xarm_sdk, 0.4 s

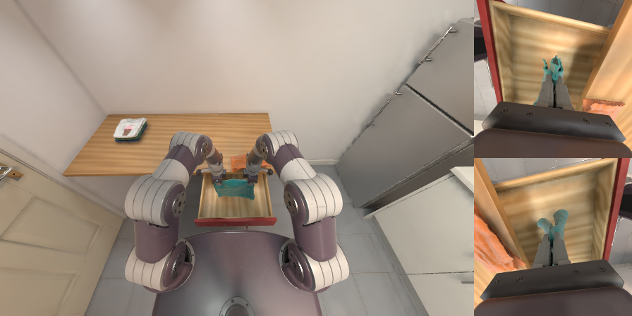R 458 -78 865, 0 0 -100, -100 -2 0, 9. L 457 102 866, -1 0 -100, 100 2 -1, 8. Base. Head 0 52. Camera 19 0 1655, 61 0 -79, 0 -100 0
right.set_servo_cartesian([458.1, -78.1, 865.4, 179.8, 0.3, -88.8])
right.set_gripper_position(82)
left.set_servo_cartesian([456.6, 101.8, 866.2, -179.5, -0.1, 91.0])
left.set_gripper_position(73)
base.move(0.0, 0.0, 0.0)
head.move(-0.1, 51.9)

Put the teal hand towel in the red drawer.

right.set_servo_cartesian([482.0, -78.6, 850.8, 179.8, 0.2, -88.8])
right.set_gripper_position(49)
left.set_servo_cartesian([480.3, 101.2, 851.0, -179.6, -0.1, 91.0])
left.set_gripper_position(44)
base.move(0.0, -0.1, 0.0)
